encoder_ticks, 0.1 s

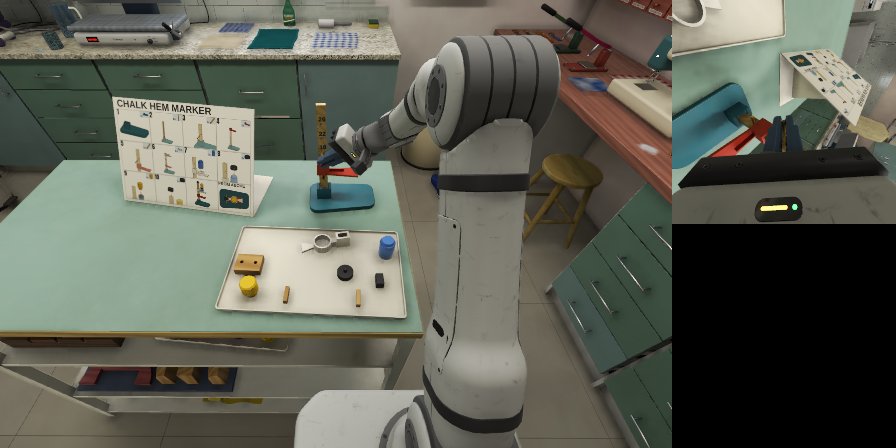R joints -2 31 100 71 50 -40, 670 181 184, 31 73 -61, -1 64 77, 5. Torso joints 516. Base. Camera 4 150 667, 68 0 -73, 0 -100 0
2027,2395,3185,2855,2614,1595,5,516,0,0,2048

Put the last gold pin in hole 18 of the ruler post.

2027,2403,3172,2852,2616,1600,0,516,0,0,2048
